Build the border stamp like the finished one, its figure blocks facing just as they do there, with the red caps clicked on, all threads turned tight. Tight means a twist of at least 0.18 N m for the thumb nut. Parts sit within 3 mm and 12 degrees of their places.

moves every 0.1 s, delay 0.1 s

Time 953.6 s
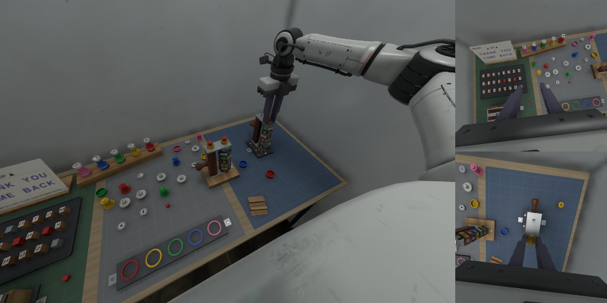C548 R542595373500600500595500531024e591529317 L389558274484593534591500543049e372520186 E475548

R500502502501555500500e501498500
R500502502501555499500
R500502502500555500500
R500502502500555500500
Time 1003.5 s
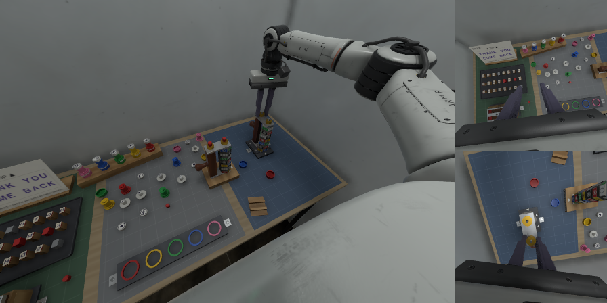C548 R536595385500600500400500499024e577529322 L389559274484593534591500543049e372520186 E475548

R499500500500557500500
R499500500500558500500e499495500
R499500500500558500500
R499500500500558499500
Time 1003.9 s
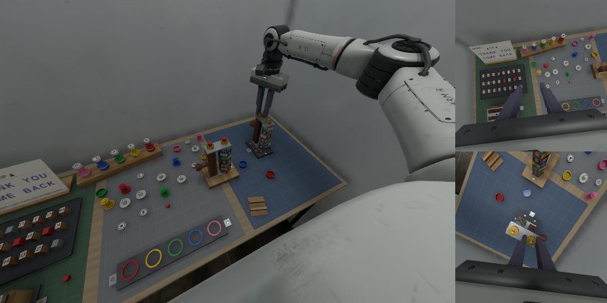C548 R536595385499600500436500577024e577528322 L389559274484593534591500543049e372520186 E475548

R499500500500558499500
R499500500500557500500
R499500500500557500500
R499500500500558500500
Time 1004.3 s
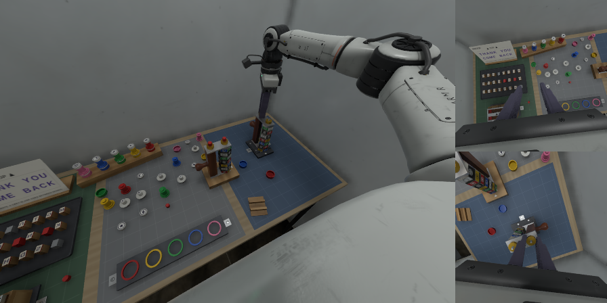C548 R536595385500600500518500598024e577528322 L389558274484593534591500543049e372520186 E475548

R499500500500558500500
R499500500500558500500
R499500500500558500500
R499500500500558500500e500494499
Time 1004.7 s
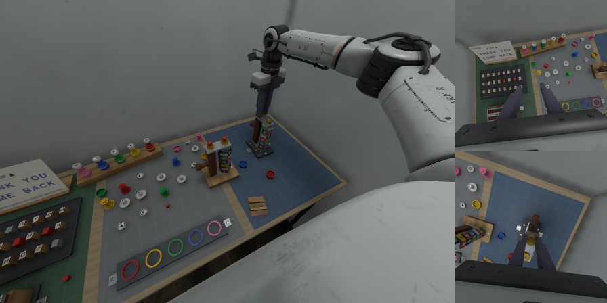C548 R536595385500600500588500548024e577528322 L389558274484593534591500543049e372520186 E475548

R499500500500558500500
R499500500500558499500
R499500500500558499500
R499500500500558500500
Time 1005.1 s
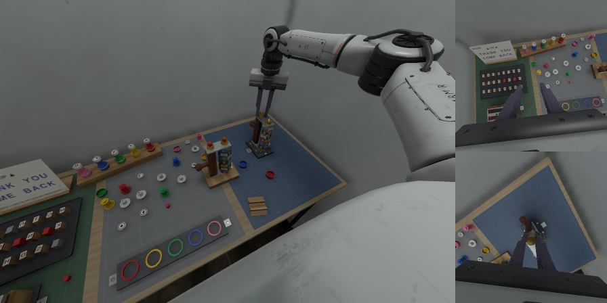C548 R536596385500600500593500462024e577526322 L389559274484593534591500543049e372520186 E475548

R499500500500558500500
R499500500500557499500
R499500500500557499500
R499500500500558500500
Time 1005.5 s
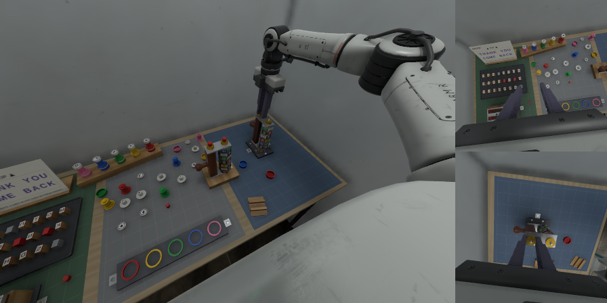C548 R536596385500600500530500405024e577526322 L389559274484593534591500543049e372520186 E475548

R499501500500558500500
R499501500500558500500
R499501500500545500500e499497500
R499500500500521500500
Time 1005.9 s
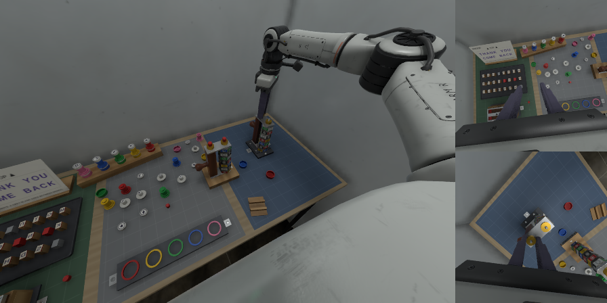C548 R536596385500600500447500415024e577526322 L389559274484593534591500543049e372520186 E475548

hold
hold
R499500500500500500510
hold
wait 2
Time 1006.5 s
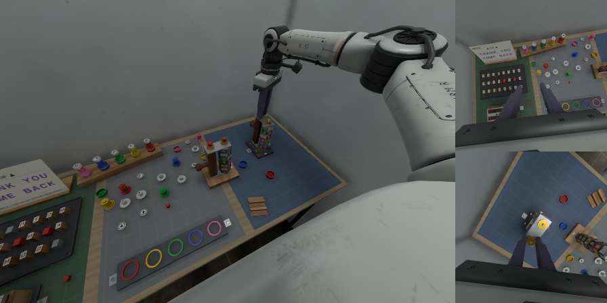C548 R536596385500600500438500422024e576525322 L389559274484593534591500543049e372520186 E475548

hold
hold
R501501500500495500500
R501500500500475500500
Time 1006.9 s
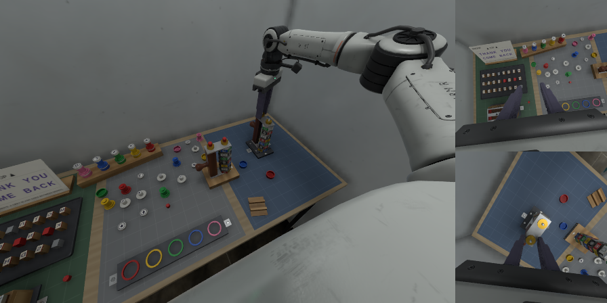C548 R536596385500600500439500421034e576525322 L389559274484593534591500543049e372520186 E475548

R500500500500454500500
R500500500500444500500
R500500500500442500500
R500500500500442500500
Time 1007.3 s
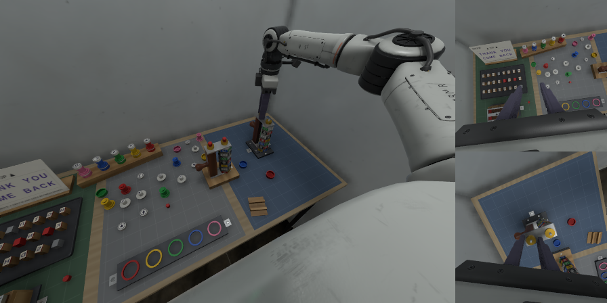C548 R536596385500600500504500400034e577526322 L389559274484593534591500543049e373520185 E475548

R501501500500442500500
R500500500500442500500
R500500500500442500500e499497500
R500500500500443501500
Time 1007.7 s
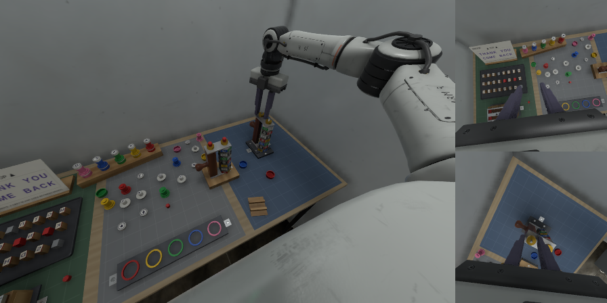C548 R536596385500600500580500440034e577527322 L389559274484593534591500543049e372520185 E475548

R500499500500443501500
R500500500500442500500
R500500500500442500500
R500500500500442500500
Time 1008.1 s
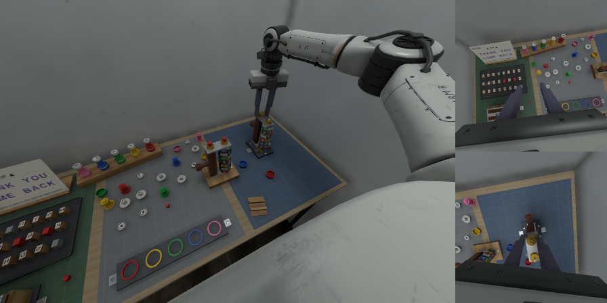C548 R536595385500600500597500524034e577527322 L389558274484593534591500543049e372520186 E475548

R500500500500442500500
R500500500500442500500
R500500500500442500500
R500500500500443500500
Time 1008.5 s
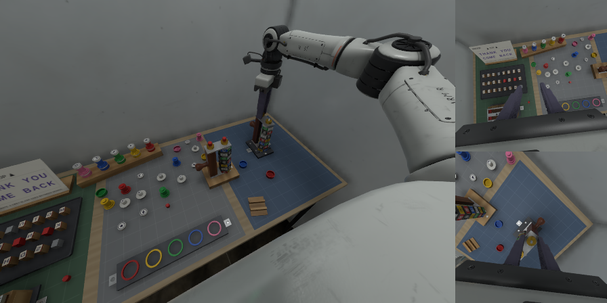C548 R536595385500600500543500590034e577528322 L389559274484593534591500543049e373520186 E475548

R501501500499443500500
R500500500499442500500e500500499
R500500500500442501500
R500500500500442501500
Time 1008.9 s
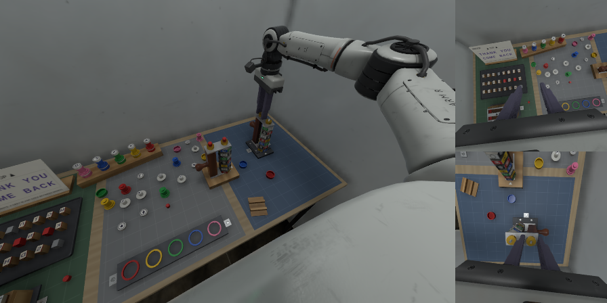C548 R536596385500600500457500590034e577529322 L389559274484593534591500542049e373521185 E475548

R500501500500442500500
R500500500500442500500
R500500500500442500500
R500500500500443500500
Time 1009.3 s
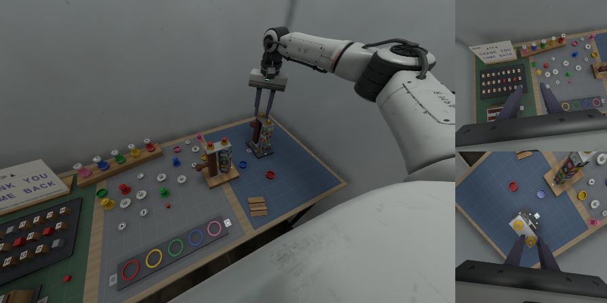C548 R536596385500600500403500524034e577530322 L389559274484593534591500543049e373521185 E475548

R500500500500447500500e499497500
R500500500500466500500
hold
hold
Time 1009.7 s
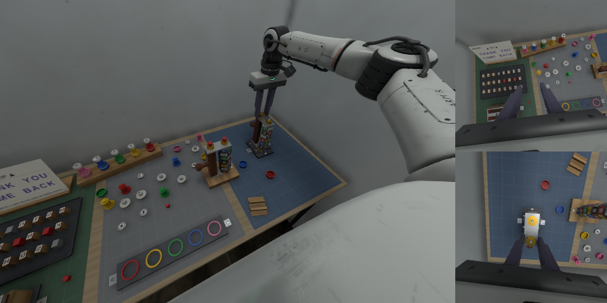C548 R536596385500600500407500462034e577529322 L389559274484593534590500543049e373520186 E475548

R500500500
R500500500500500500466
hold
hold
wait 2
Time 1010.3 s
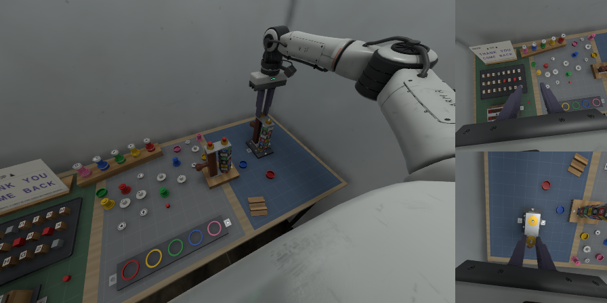C548 R536596385500600500407500462025e577529322 L389559274484593534591500543049e372520186 E475548

hold
R499500500500504500500
R499500500500525500500
R499500500500547500500
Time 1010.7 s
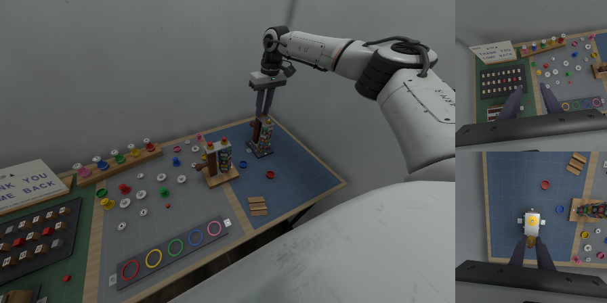C548 R536596385500600500405500470024e577529322 L389559274484593534591500543049e372520186 E475548

R499500500500556500500
R499500500500557500500
R499500500500557500500
R499500500500558500500
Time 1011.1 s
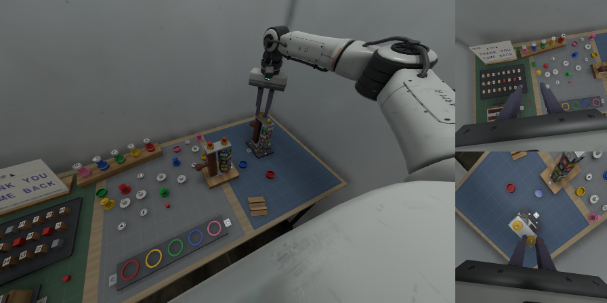C548 R536596385500600500414500551024e577529322 L389559274484593534591500543049e372520186 E475548

R499500500500558500500
R499500500500558500500e499495500
R499500499500558499500
R499500499500558499500
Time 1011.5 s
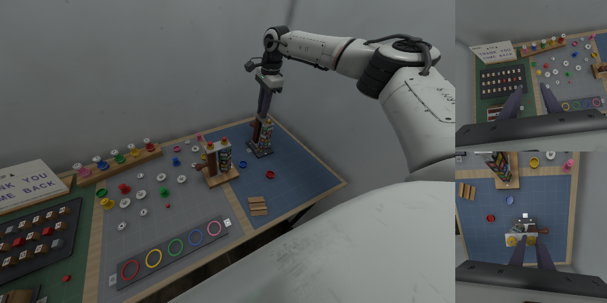C548 R536596385500600500485500599024e577528322 L389559274484593534591500543049e372520186 E475548

R499500499500558500500
R499500499500558500500
R499500499500558500500
R499500499500557500500
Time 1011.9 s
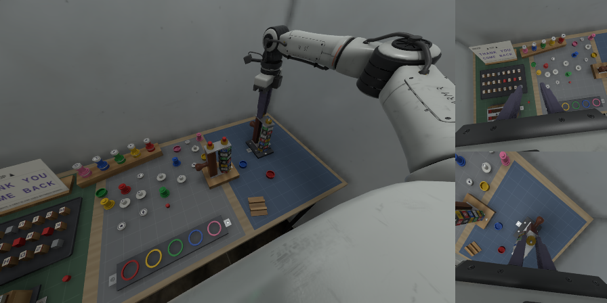C548 R536596385500600500567500574024e577527322 L389559274484593534591500543049e372520186 E475548

R499500499500557500500
R499500499500558500500
R499500499500558500500e500497500
R499500499500558500500
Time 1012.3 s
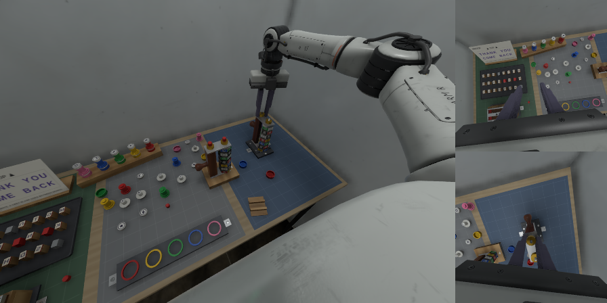C548 R536596385500600500600500495024e577527322 L389559274484593534591500543049e372520185 E475548

R499500499500558500500
R499500499500558499500
R499500499500558499500
R499500499500558500500e499495500
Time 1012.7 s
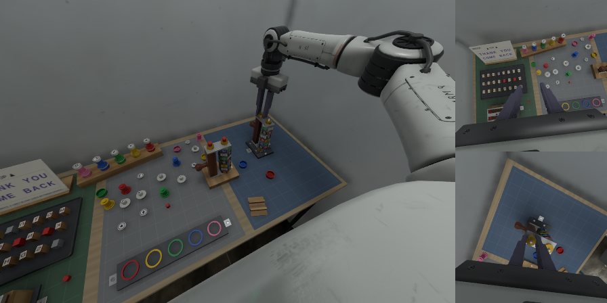C548 R536596385500600500559500419024e577527322 L389559274484593534591500543049e372520186 E475548

R499500499500557500500
R499500499500557500500
R499500499500558500500
R499500499500554500500
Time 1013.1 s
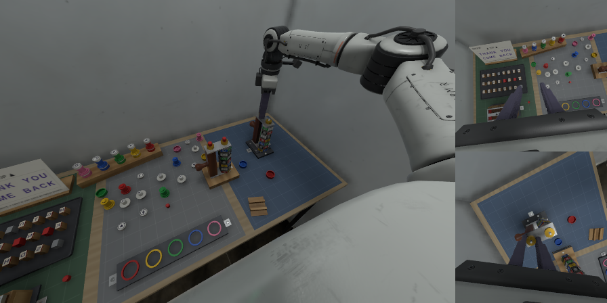C548 R536596385500600500475500403024e577525322 L389559274484593534591500543049e372520185 E475548

R499500500500533500500
R499500500500512500500
hold
hold
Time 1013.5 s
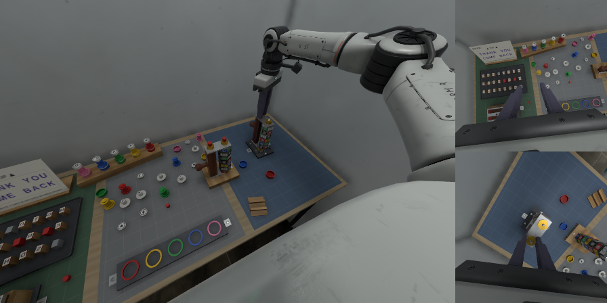C548 R536596385500600500438500422024e576525322 L389559274484593534591500543049e372520186 E475548

R499500499500499500510
hold
hold
hold
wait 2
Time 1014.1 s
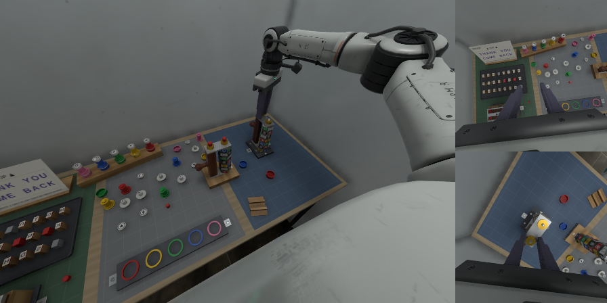C548 R536596385500600500438500421034e577525322 L389559274484593534591500543049e372520186 E475548

R501501501500496500500
R501500501500476500500
R500500500500454500500
R500500500500444500500
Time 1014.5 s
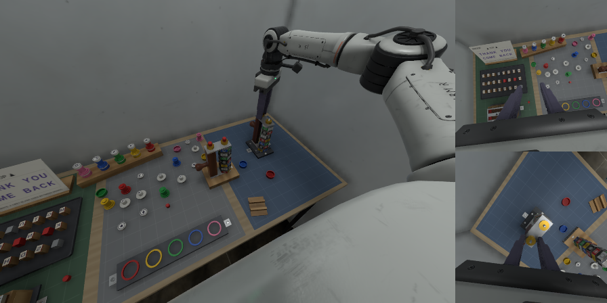C548 R536596385500600500452500412034e577525322 L389559274484593534591500543049e372520186 E475548

R500500500500442500500
R500500500500442500500
R500500500500442500500e500499500
R500500500500442500500
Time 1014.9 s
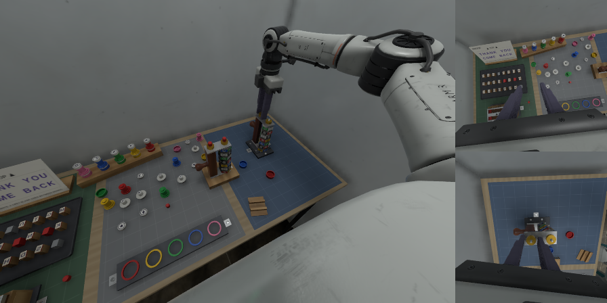C548 R536596385500600500536500407034e577526322 L389559274484593534591500543049e372520186 E475548

R500500500500442501500
R500501500499442500500
R501500500500442500500
R500500500500442501500
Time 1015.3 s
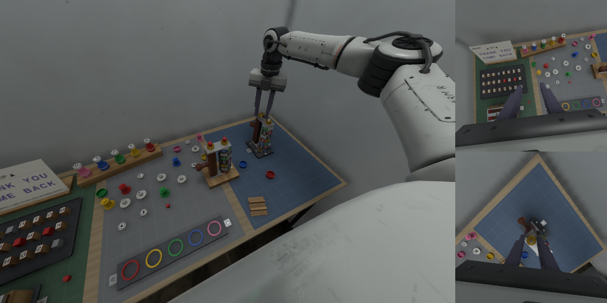C548 R536596385500600499595500469034e577527322 L389559274484593534591500543049e372520186 E475548

R500500500500443501500
R500500500500443500500
R500500500500442500500
R500500500500442500500e499497500
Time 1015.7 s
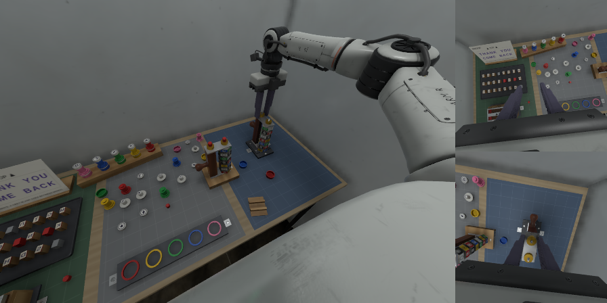C548 R536596385500600500584500554034e577528322 L389559274484593534591500543049e372520185 E475548

R500500500500442500500
R499499500500442501500
R500500500500442501500
R501500500500442500500
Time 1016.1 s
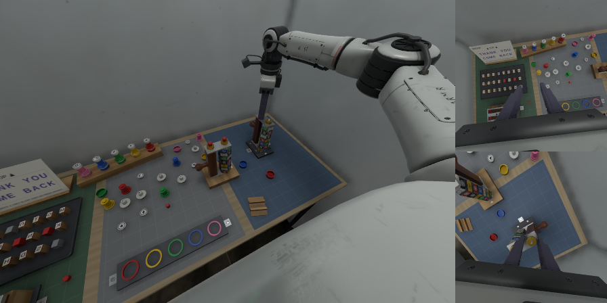C548 R536596385500600500511500599034e577528322 L389559274484593534591500543049e373520186 E475548

R501500500500443500500
R500500500500443500500
R500500500500442500500
R500501500500442500500
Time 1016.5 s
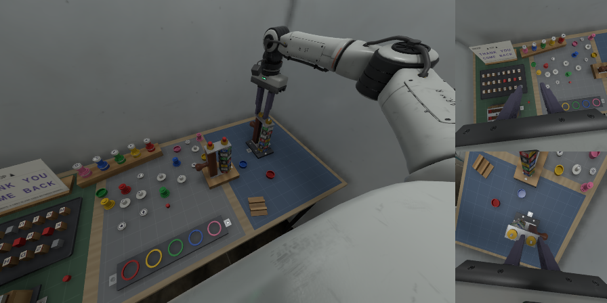C548 R536596385500600500431500572034e578529322 L389559274484593534591500543049e373520186 E475548

R500501500500442500500
R500500500500442500500
R500499500500446500500
R500500500500467500500
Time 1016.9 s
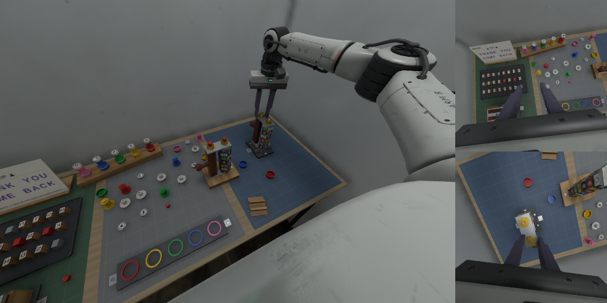C548 R536596385500600500400500491034e578530322 L389559274484593534591500543049e372520186 E475548

R500500500500489500500
hold
hold
R500500500500500500466
hold
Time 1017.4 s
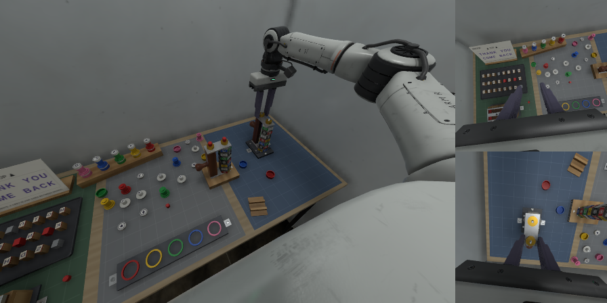C548 R536596385500600500407500462034e578530322 L389559274484593534591500543049e373520186 E475548

hold
hold
hold
R499500500
R499500500500504500500e498496501
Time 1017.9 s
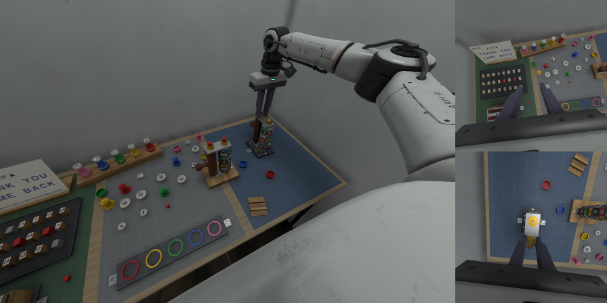C548 R536596385500600500407500462024e578530322 L389559274484593534591500543049e372520186 E475548

R499500500500525500500
R499500500500547500500
R499500500500556500500
R499500500500557500500
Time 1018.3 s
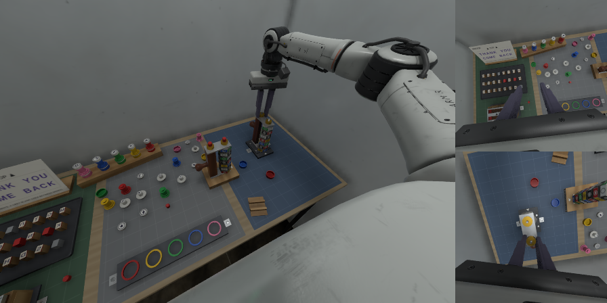C548 R536596385500600500400500499024e577529322 L389559274484593534591500543049e372520186 E475548

R499500500500557500500
R499500500500558500500
R500500500500558500500
R500500500500558500500e498495501
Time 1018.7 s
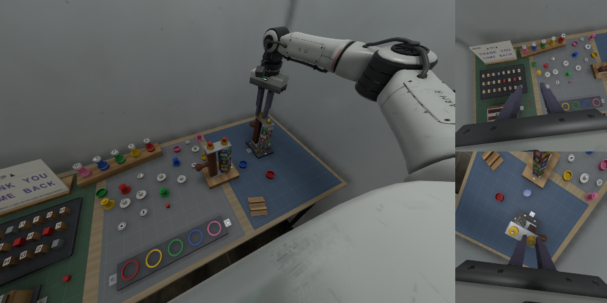C548 R536596385500600500435500576024e577529322 L389559274484593534591500543049e372520186 E475548

R500500500500558500500
R500500500500558500500
R500500499499558500500
R500500499499558500500
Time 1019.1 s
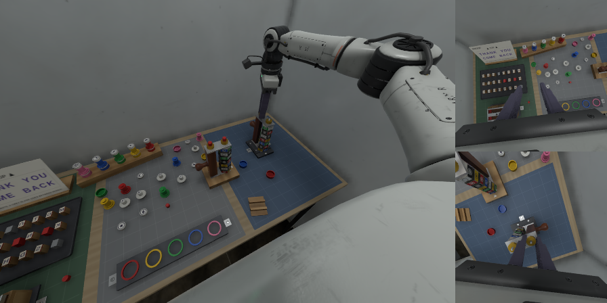C548 R536596385500600500518500598024e577528322 L389558274484593534591500543049e372520186 E475548

R500500499500558500500
R500500499500558500500
R499500499499558500500
R499500499499558500500
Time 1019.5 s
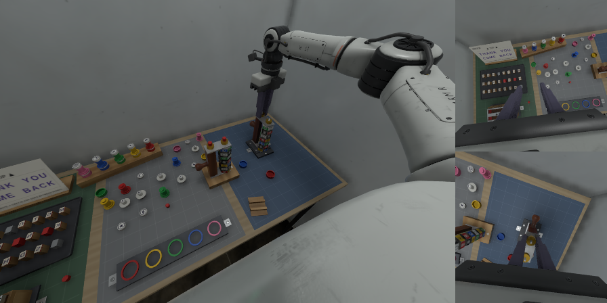C548 R536596385500600500588500548024e577527322 L389558274484593534591500543049e372520186 E475548

R499500499500557500500e500497500
R499500499500557500500
R499500499499558500500
R499500499499558500500
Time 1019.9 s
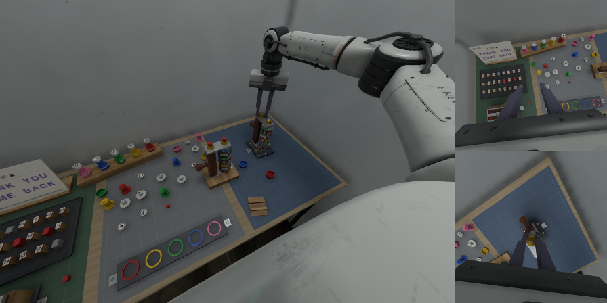C548 R536596385500600500593500463024e577527322 L389559274484593534591500542049e372520185 E475548

R499500499500558500500
R499500499500558500500e499494500
R499500499500558500500
R499500499500557500500
